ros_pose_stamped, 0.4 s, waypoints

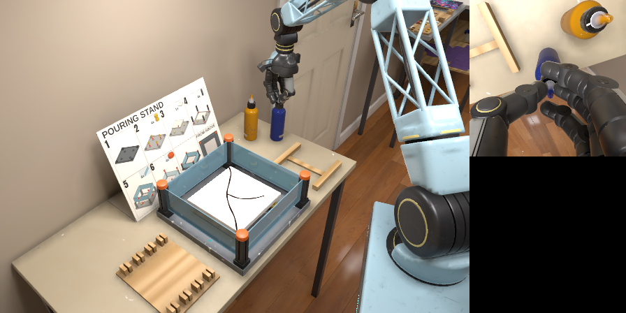R 532 -600 185, 1 -1 -100, 75 -66 1, 6, tips 0 -12 174, 30 -1 174, 0 17 178, -30 0 174. Base. Camera 251 622 897, 27 -73 -62, -94 -35 0
pose: {position: {x: 0.5325, y: -0.6003, z: 0.1845}, orientation: {x: 0.912, y: 0.411, z: 0.002, w: 0.004}}
gripper: {position: 0.0058}
thumb: {thumb_x: 0.0000, thumb_y: -0.0119, thumb_z: 0.1740}
index: {index_x: 0.0303, index_y: -0.0007, index_z: 0.1744}
middle: {middle_x: 0.0000, middle_y: 0.0172, middle_z: 0.1785}
ring: {ring_x: -0.0303, ring_y: 0.0004, ring_z: 0.1741}
base: {forward: 0.0000, left: 0.0000, turn_left: 0.000}

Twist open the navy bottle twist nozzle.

pose: {position: {x: 0.5299, y: -0.6017, z: 0.1840}, orientation: {x: 0.841, y: 0.540, z: 0.003, w: -0.001}}
gripper: {position: 0.0000}
thumb: {thumb_x: 0.0000, thumb_y: -0.0029, thumb_z: 0.1705}
index: {index_x: 0.0303, index_y: 0.0002, index_z: 0.1741}
middle: {middle_x: 0.0000, middle_y: 0.0026, middle_z: 0.1735}
ring: {ring_x: -0.0303, ring_y: 0.0008, ring_z: 0.1742}
base: {forward: 0.0005, left: 0.0000, turn_left: 0.000}
